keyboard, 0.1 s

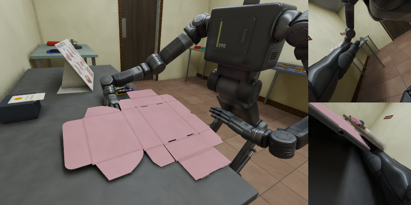R -146 408 634, 19 89 -41, 37 -45 -81, 29, tips 55 104 74, 27 144 97, 4 151 105, -18 146 97, -40 123 85. L 331 397 578, -39 75 54, 44 67 -61, 30, tips 55 -104 74, 27 -144 97, 4 -153 102, -17 -145 98, -39 -123 85. Base. Camera 1143, 2 43 90, 100 -5 0

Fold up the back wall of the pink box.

R> x1 middle 0 -1 1 ring 0 0 -1 L> a21 r11 s4 k3 q2 l2
